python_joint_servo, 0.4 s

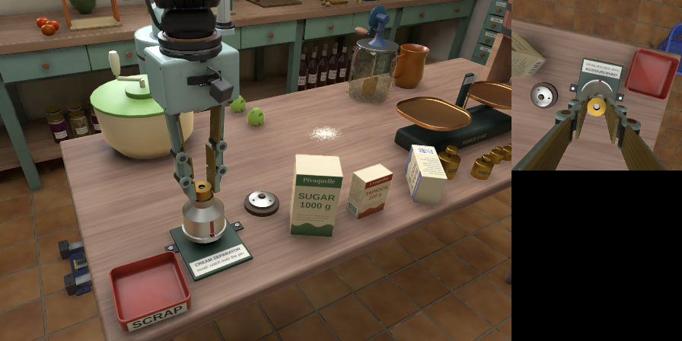R joints 16 47 83 0 50 160, 890 -250 142, 0 0 -100, 7 -100 0, 34. Torso joints 149. Camera 1420 -435 555, -72 40 -57, 48 88 2
arm.servo_j([0.284, 0.822, 1.444, 0.002, 0.877, 2.791])
arm.gripper.move(0.034)
torso.move(0.149)

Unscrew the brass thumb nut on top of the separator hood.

arm.servo_j([0.283, 0.822, 1.444, 0.002, 0.878, 2.718])
arm.gripper.move(0.000)
